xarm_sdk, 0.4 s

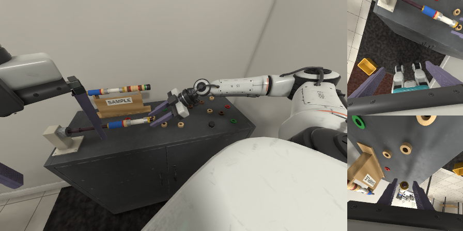R 488 -273 86, 53 60 -60, -84 48 -26, 48. L 373 4 249, 0 0 -100, 0 -100 0, 128. Head -44 40. Camera 131 -59 455, 54 -53 -65, -70 -72 0
right.set_servo_cartesian([488.1, -273.4, 85.6, -156.5, 49.4, -101.7])
right.set_gripper_position(317)
left.set_servo_cartesian([372.9, 3.6, 248.8, 179.9, 0.0, 0.1])
left.set_gripper_position(850)
head.move(-44.3, 40.5)

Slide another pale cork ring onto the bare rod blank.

right.set_servo_cartesian([457.8, -329.9, 88.7, -166.6, 19.4, -106.4])
left.set_servo_cartesian([372.6, 3.6, 248.9, 179.9, 0.0, 0.1])
head.move(-44.2, 40.4)
